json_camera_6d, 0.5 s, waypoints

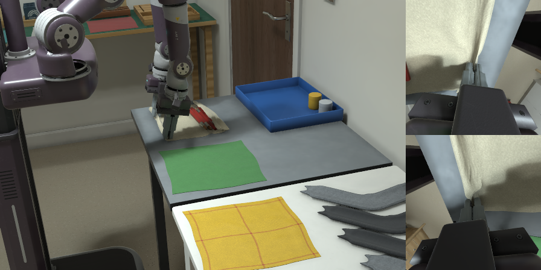R -107 -5 1747, -20 90 40, 95 7 31, 6. L -154 -75 1899, -17 93 34, -95 -6 -31, 6. Base. Camera 766, -5 -90 -43
{"right": {"position": [-0.107, -0.005, 1.747], "rotation": [-0.249, -0.440, 0.863, 0.948, 0.070, 0.309], "gripper": 0.006}, "left": {"position": [-0.154, -0.075, 1.899], "rotation": [0.263, 0.373, -0.889, -0.949, -0.064, -0.308], "gripper": 0.006}, "base": [0.000, 0.000, 0.000]}

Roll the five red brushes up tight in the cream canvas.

{"right": {"position": [-0.107, -0.005, 1.747], "rotation": [-0.248, -0.440, 0.863, 0.948, 0.071, 0.309], "gripper": 0.012}, "left": {"position": [-0.154, -0.076, 1.899], "rotation": [0.263, 0.374, -0.890, -0.949, -0.065, -0.308], "gripper": 0.012}, "base": [0.000, 0.000, 0.000]}
